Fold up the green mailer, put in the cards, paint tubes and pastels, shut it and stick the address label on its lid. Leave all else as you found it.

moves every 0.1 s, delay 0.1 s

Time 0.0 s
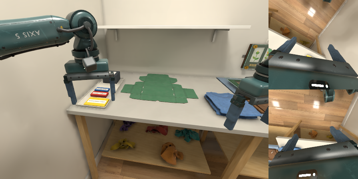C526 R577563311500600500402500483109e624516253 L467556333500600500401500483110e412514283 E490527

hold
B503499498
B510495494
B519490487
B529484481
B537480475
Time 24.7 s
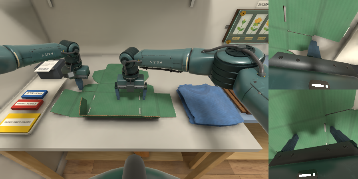C541 R496610349501600502600499499109e558540309 L430609370494600500400494501000e408537302 E500542

L506490502500501497500
L509485502500501495500
L512481502500501494500e498491498
L519477502500501490500e498489498
L526476502500501487500
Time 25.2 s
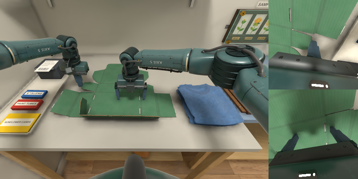C541 R496610350501600502600499499109e558540309 L431603370498600500400498501000e407534301 E500542

L533481502500500487500
L537490502499500489500
L539500502499500493500
L535504501500500497500
L532510500
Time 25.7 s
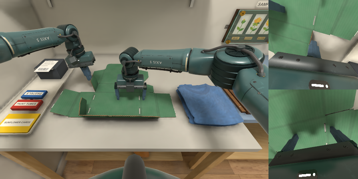C541 R496611349501600502600499500109e557540309 L447594370517599499401517502000e409532302 E500542

L528517501
L522524501
L514527501
L507522501
L503516501
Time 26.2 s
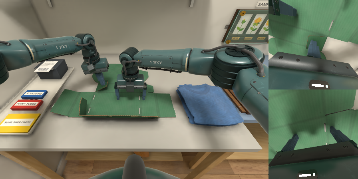C541 R496611349501600502600499499109e557540309 L461603370517598500402517502000e416537305 E500542

L501512501
R499517496 L498507500
R499507496 L487488493e484487493
R500496495498499501460 L476472483500500502540
R505487494499499501460 L480473471500500509540
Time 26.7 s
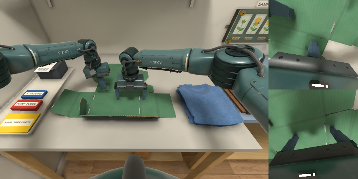C541 R496610348501600500600499500108e558539308 L458603367517599500401517502000e410533302 E500542

R513480496500499501460 L492489460500500517540
R525485496500500501460 L510509456500500513538
R535492495500500500460 L521524458
R539495495500501499460 L515534474499500501500
R539497494500501498460 L505536491e505513505
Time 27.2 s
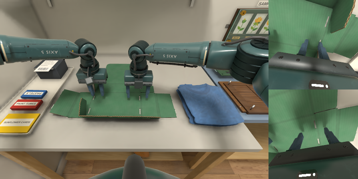C541 R508603346500600500600500500063e573534306 L460605347500600501400500502043e406529299 E500542

R540498494499500498460 L501525499e505508504
R540500495499500499460
R540503496499501499460
R539503495
R539505496499500498500
